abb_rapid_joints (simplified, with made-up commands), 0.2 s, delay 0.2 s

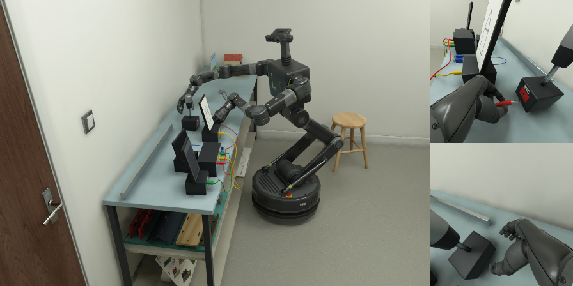R joints 87 38 -78 72 80 -48 68, 694 -155 95, 5 67 -74, 94 -28 -20, 70, tips 15 5 125, 21 89 125, 4 90 125, -12 90 122, -27 90 109. L joints 77 14 -87 100 14 -99 154, 578 -11 47, 61 -38 -69, -53 -85 0, 0, tips 15 -36 124, 16 -57 125, 6 -45 63, -10 -43 56, -22 -42 50. Torso joints 207. Base. Camera 1204 2104 1078, -26 -84 -47, -95 32 -5
T_ROB_R: MoveAbsJ [87.4,38.2,-77.7,71.6,79.7,-48.4,67.5], v10, fine, tool0;
T_ROB_R: g_MoveTo 69.9;
T_ROB_R: Set_thumb [15.2,4.5,124.5];
T_ROB_R: Set_index [21.1,89.2,125.3];
T_ROB_R: Set_middle [4.2,89.6,125.1];
T_ROB_R: Set_ring [-12.5,89.7,121.9];
T_ROB_R: Set_little [-27.3,89.9,108.9];
T_ROB_L: MoveAbsJ [77.4,13.7,-87.0,100.2,14.4,-99.0,154.3], v10, fine, tool0;
T_ROB_L: g_MoveTo 0.0;
T_ROB_L: Set_thumb [15.4,-36.3,123.6];
T_ROB_L: Set_index [15.9,-57.2,125.2];
T_ROB_L: Set_middle [6.4,-44.9,63.0];
T_ROB_L: Set_ring [-10.1,-43.4,55.6];
T_ROB_L: Set_little [-22.0,-41.7,50.4];
Set_torso [207.1];
Set_base [0.0,0.0,0.0];

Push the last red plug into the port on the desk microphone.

T_ROB_R: MoveAbsJ [89.5,28.5,-75.9,54.6,89.6,-59.5,58.6], v400, fine, tool0;
T_ROB_R: g_MoveTo 69.6;
T_ROB_R: Set_thumb [15.3,4.9,124.0];
T_ROB_R: Set_index [21.1,89.7,125.2];
T_ROB_R: Set_middle [4.3,89.6,125.4];
T_ROB_R: Set_ring [-12.5,90.0,121.9];
T_ROB_R: Set_little [-27.8,91.9,108.2];
T_ROB_L: Set_thumb [19.8,-61.4,112.6];
T_ROB_L: Set_index [21.1,-30.6,111.6];
T_ROB_L: Set_middle [6.4,-45.0,63.5];
T_ROB_L: Set_ring [-10.4,-42.8,55.6];
T_ROB_L: Set_little [-21.4,-41.3,50.8];
Set_base [0.1,0.1,0.0];
